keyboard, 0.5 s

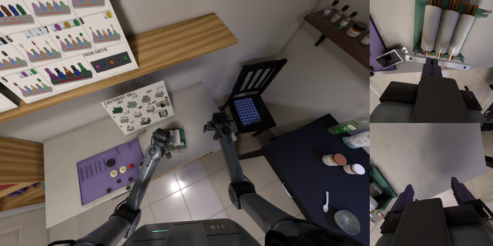R 189 822 265, 0 100 0, 100 0 6, 94. L -112 791 156, 0 100 0, 99 0 14, 5. Base. Camera 939, 0 93 36, 100 0 0

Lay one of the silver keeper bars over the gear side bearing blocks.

L> d4 f9 w1 x5
